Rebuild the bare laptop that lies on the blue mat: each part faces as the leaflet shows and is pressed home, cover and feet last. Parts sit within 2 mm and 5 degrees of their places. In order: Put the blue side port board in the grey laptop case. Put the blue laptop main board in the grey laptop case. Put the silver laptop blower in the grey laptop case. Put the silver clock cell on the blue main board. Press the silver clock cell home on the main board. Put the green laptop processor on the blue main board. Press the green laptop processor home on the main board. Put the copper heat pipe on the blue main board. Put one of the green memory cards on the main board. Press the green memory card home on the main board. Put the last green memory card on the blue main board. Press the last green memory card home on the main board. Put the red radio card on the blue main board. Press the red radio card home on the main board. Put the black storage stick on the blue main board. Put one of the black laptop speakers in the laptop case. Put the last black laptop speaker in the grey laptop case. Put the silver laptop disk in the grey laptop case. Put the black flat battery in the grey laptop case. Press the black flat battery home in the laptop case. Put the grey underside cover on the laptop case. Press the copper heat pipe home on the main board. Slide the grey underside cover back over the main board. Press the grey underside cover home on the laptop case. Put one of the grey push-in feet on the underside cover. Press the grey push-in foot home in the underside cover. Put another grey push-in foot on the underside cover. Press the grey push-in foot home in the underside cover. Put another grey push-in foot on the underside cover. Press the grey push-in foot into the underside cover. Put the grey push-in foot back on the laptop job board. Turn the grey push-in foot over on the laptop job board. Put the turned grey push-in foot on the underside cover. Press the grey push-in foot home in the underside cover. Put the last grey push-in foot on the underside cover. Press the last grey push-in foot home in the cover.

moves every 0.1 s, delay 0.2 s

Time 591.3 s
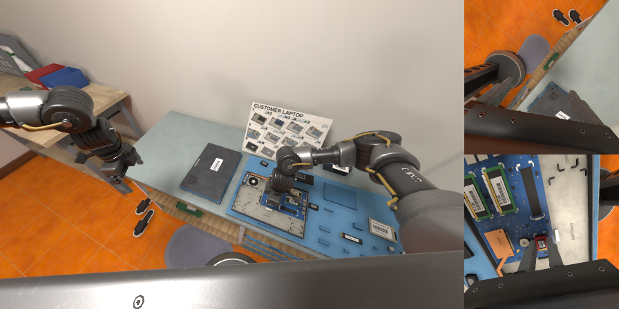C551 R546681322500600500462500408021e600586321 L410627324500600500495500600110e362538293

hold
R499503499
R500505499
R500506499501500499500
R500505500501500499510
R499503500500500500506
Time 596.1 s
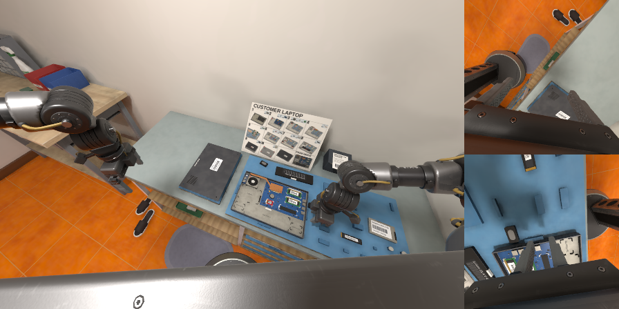C551 R590674300500600500461500408030e641574289 L409627324500600500495500600110e360538293

R545499478
R538501481
R532502484500500499503
R526505487
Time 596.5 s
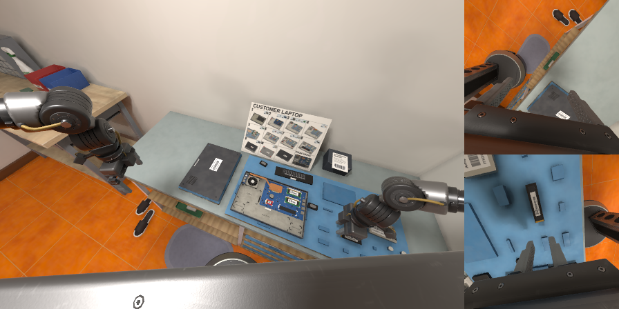C551 R610674289500600500462500408030e652566266 L408627324500600500495500600110e359538292

R520507490
R513508493
R508509496
R503509498
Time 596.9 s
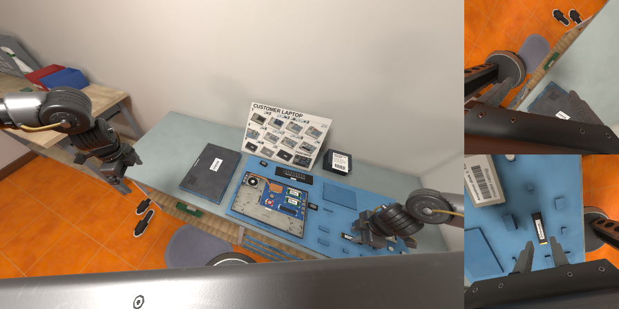C551 R622675284500600501462501408033e656562255 L408627324500600500495500600110e360538292

R500508500
hold
R498502500
R498501500
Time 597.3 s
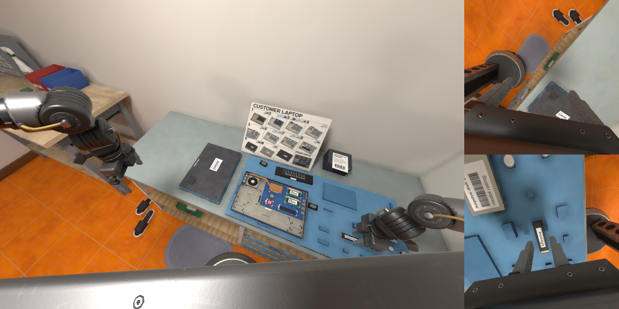C551 R625679282500600500462501408033e655562255 L408627324500600500495500600110e359538292

hold
hold
hold
R499507500499500500497
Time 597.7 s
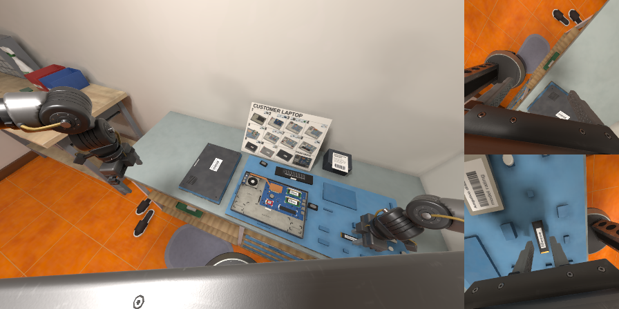C551 R625679283501600501462501408033e655563255 L408627324500600500495500600110e360538292

R499513501
R499516501
R499513501
R499508499
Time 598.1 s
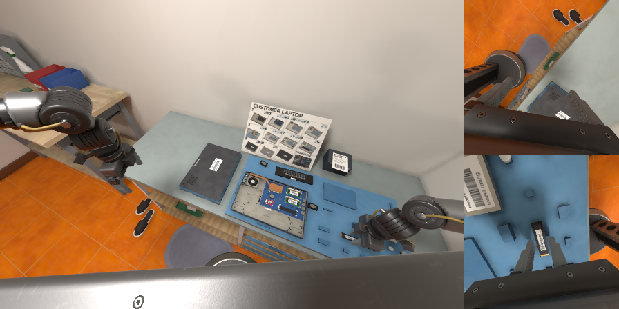C551 R625682283500600500462500408030e655564257 L408627324500600500495500600110e360538292

hold
hold
R499499500500500500494
hold
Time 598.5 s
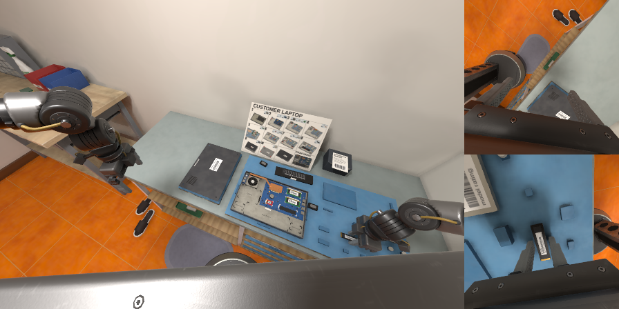C551 R625685283500600500462500408030e654566259 L408627324500600500495500600110e359538292

hold
hold
R499501500500500500496
hold
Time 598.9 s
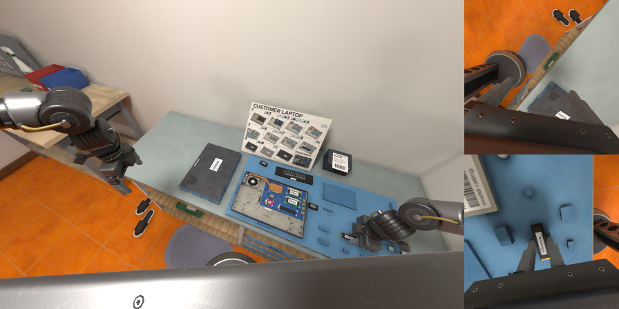C551 R625685283500600500462500408024e654566259 L408627324500600500495500600110e360538292

hold
R499500500500500500490
hold
hold
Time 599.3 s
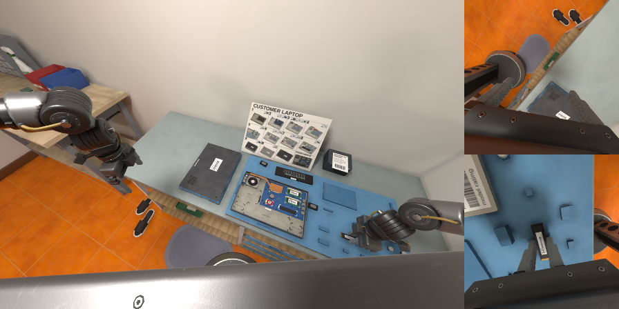C551 R625685283500600500462500408021e654566259 L408627324500600500495500600110e360538292

hold
R499495500
R498489500
R496479501
R493473503
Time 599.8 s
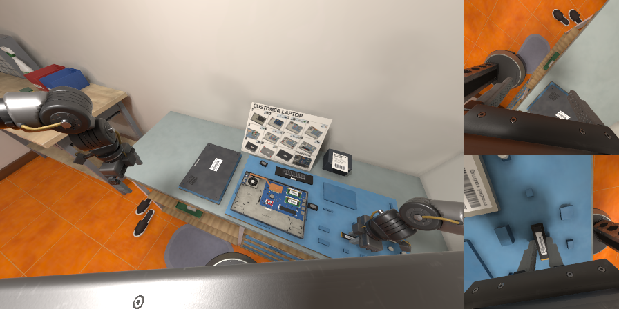C551 R625684283500600500462500408021e654566258 L408627324500600500495500600110e360538292

R488475505
R483484508
R476492512
R470497515
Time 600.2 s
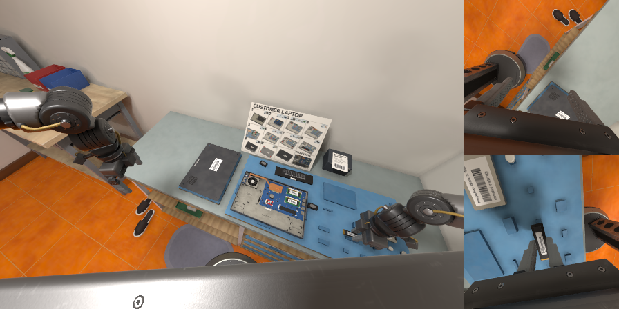C551 R622675284500600500462500408021e655562255 L408627324500600500495500600110e359538292

R465500517e490512533
R459501519e486514541
R453500523e481517547
R447500525e474520552
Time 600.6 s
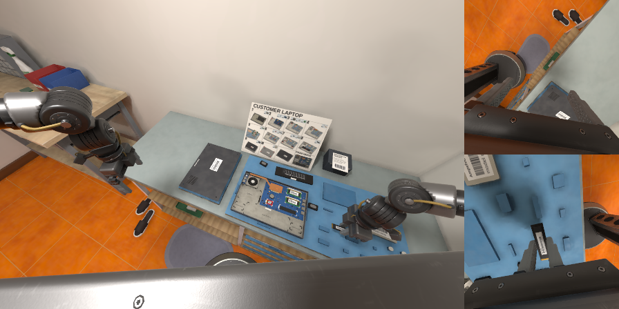C551 R610674290500600500462500408021e653566264 L408627324500600500495500600110e360538292

R444500527e468517556
R445500526
R449500524
R454500521
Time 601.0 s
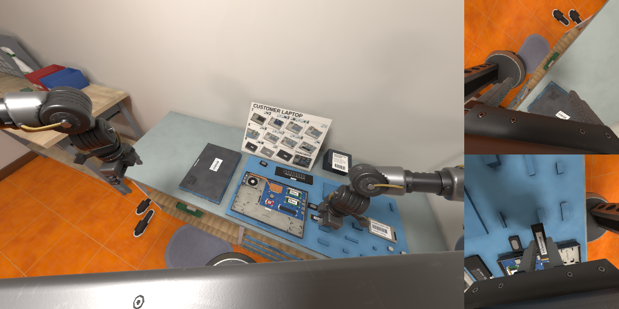C551 R590674300500600500462500408021e642573286 L408627324500600500495500600110e360538292

R461501518
R467503515
R475505512
R480507510
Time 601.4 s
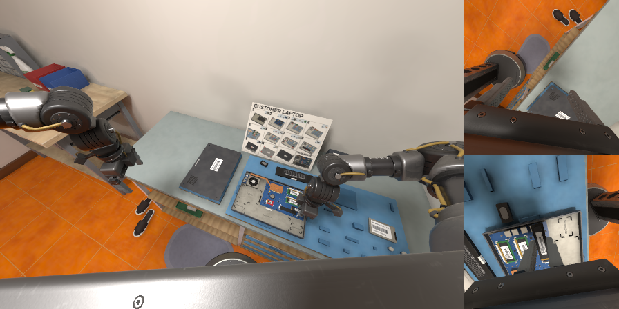C551 R573674308500600500462500408021e629578304 L409627324500600500495500600110e361538292

R486509507
R491510504
R495510501
R497509501
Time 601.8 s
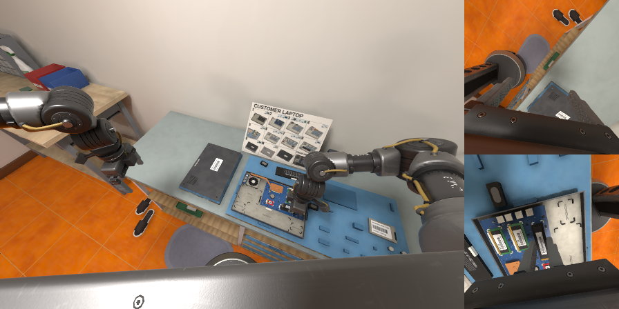C551 R566677312500600500462500408021e621581310 L409627324500600500495500600110e361538293

R498507500
R499505500
hold
R499501500
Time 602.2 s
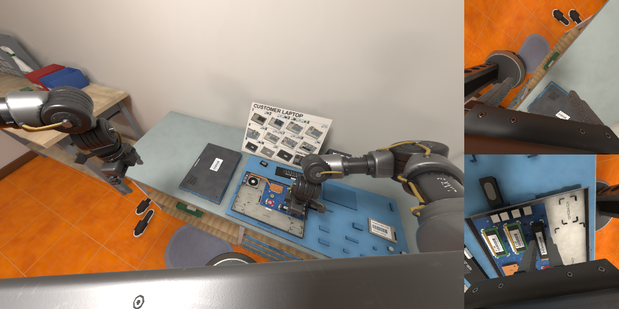C551 R565680312500600500462500408021e619584310 L409627324500600500495500600110e361538293

hold
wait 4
R499504500
R500508500e501502498
R500510500e501503498
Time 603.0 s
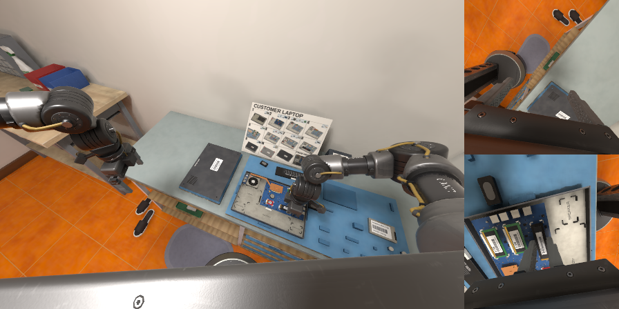C551 R565681312500600500462500408021e619584310 L409627324500600500495500600110e361538293

R499509501
R499509500
R499511499
R499511499
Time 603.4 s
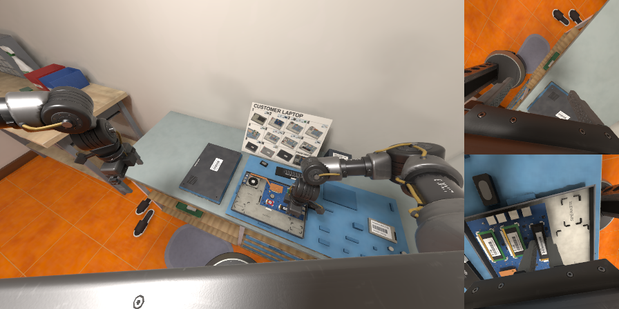C551 R566683312500600500462500408021e618585310 L409627324500600500495500600110e361538293

hold
hold
hold
hold
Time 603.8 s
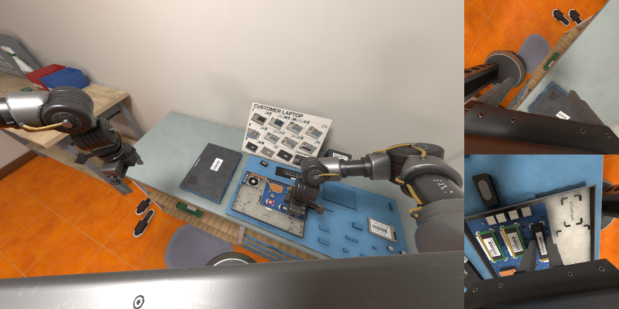C551 R566684313501600501462501408021e619586310 L409627325500600500495500600110e362538294

R499507499
R499504499
R499501499
R499499500
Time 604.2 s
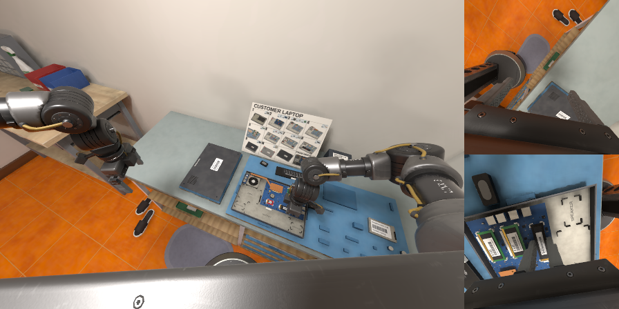C551 R566684313501600501462501408021e619586310 L409627325500600500495500600110e362538294

hold
R499498500
hold
hold
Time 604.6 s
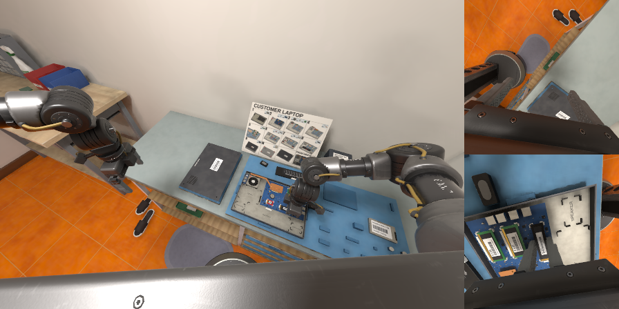C551 R565684312500600500462500408021e618585309 L409627324500600500495500600110e361538293

R499498500500500500510
R499498499500500500506
hold
hold
R499500500
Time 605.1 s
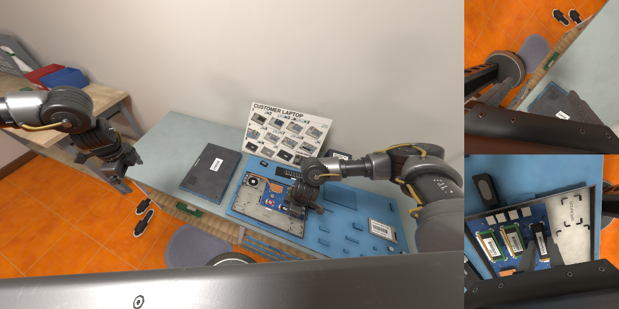C551 R565683312500600501462501408030e618585309 L409627324500600500495500600110e361538292

R499496501
R500490501
R503481501
R508477501
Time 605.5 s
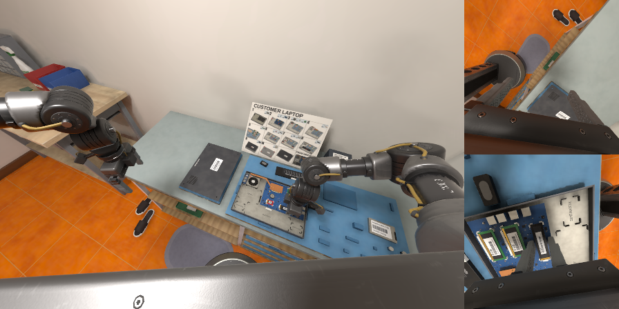C551 R566683312500600500462500408027e619585310 L409627324500600500495500600110e361538293

R514481502500501500500
R521488503499501500504
R526495504500501500500
R530499505500502500505
